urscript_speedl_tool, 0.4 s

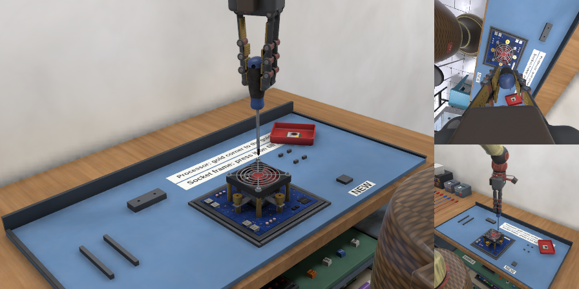R 61 315 945, 0 100 0, -88 0 47, 31. Camera 596, -2 43 90, 100 4 0

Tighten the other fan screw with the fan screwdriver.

speedl(in_tool([-0.058, 0.023, 0.012, -0.01, 0.01, -1.93]), a=5)
rq_move(213)
